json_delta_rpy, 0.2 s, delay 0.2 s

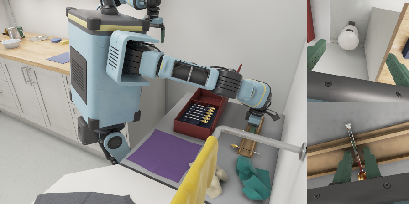R 515 -460 22, 0 -1 -100, -89 -45 0, 22. L 331 153 387, 0 0 -100, -41 91 0, 110. Base. Camera -370 -987 750, 45 74 -50, 85 -53 -2

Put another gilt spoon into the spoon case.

{"right": {"grip": 0.14}}
